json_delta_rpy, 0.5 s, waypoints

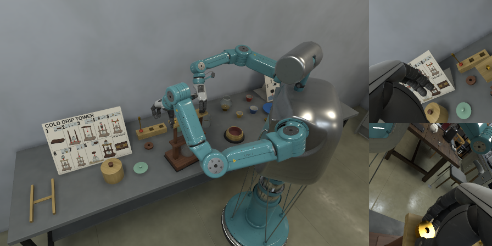R 474 -30 329, 0 -1 -100, -43 90 -1, 22, tips 14 27 124, 21 66 125, 4 64 125. L 562 257 447, 0 0 -100, -90 43 0, 74, tips 15 -2 124, 21 -91 126, 4 -91 125. Base. Camera 223 960 1104, 25 -71 -65, -94 -35 2

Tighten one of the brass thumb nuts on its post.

{"right": {"position": {"x": -0.8, "y": 0.3, "z": 1.1}, "rotation": {"roll": 0.5, "pitch": 0.4, "yaw": -52.8}, "grip": 0.08, "thumb": {"thumb_x": 3.0, "thumb_y": 17.0, "thumb_z": -5.0}, "index": {"index_x": -0.8, "index_y": -10.8, "index_z": -2.8}, "middle": {"middle_x": 0.2, "middle_y": -5.8, "middle_z": -1.8}}, "left": {"position": {"x": -0.4, "y": 0.1, "z": 0.5}, "grip": 0.78, "thumb": {"thumb_x": 0.1, "thumb_y": 0.3, "thumb_z": -0.1}, "index": {"index_x": -0.1, "index_y": 0.2, "index_z": -0.1}, "middle": {"middle_x": 0.0, "middle_y": 0.3, "middle_z": 0.0}}}
